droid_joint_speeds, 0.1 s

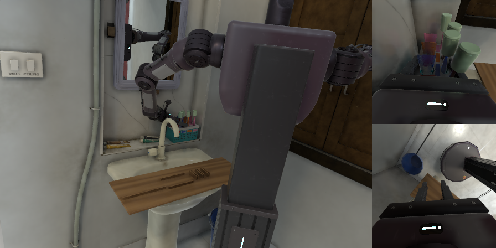R joints 101 40 -117 129 -69 -6 87, 333 -138 253, 0 1 -100, -100 3 0, 34. L joints 48 50 -95 48 19 43 -106, 625 331 153, 64 -67 -36, -72 -69 0, 79. Torso joints 832. Base. Camera -797 138 623, 94 11 -31, 15 -98 11

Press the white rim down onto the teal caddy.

[0.00, 0.00, 0.00, 0.01, 0.00, 0.00, 0.00, 0.69, 0.02, 0.05, -0.02, 0.09, -0.01, -0.04, -0.01, 0.28, 0.000, 0.000, 0.000, 0.00]
